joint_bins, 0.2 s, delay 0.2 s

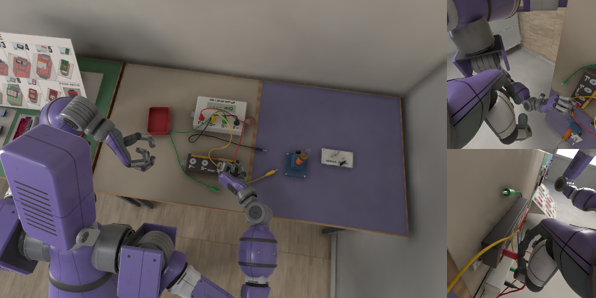R joints 152 125 -121 125 136 -37 -147, 427 -365 65, 95 0 -32, 0 100 -1, 0, tips 18 37 106, 22 54 109, 7 44 67, -10 42 60. L joints 113 13 -45 114 108 -74 -110, 364 -149 260, 27 -91 -31, 91 14 38, 10, tips 18 -29 107, 18 -65 108, 7 -43 74, -10 -40 66. Torso joints 262. Base. Camera 121 -371 1068, 33 4 -94, 14 -99 1

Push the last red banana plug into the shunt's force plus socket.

127 128 128 129 127 129 129 0 128 130 127 128 128 128 128 129 127 128 128 128 128 129 129 128 129 128 128 28 128 128 128 128 128 128 128 128 128 128 128 128 128 128 128 128
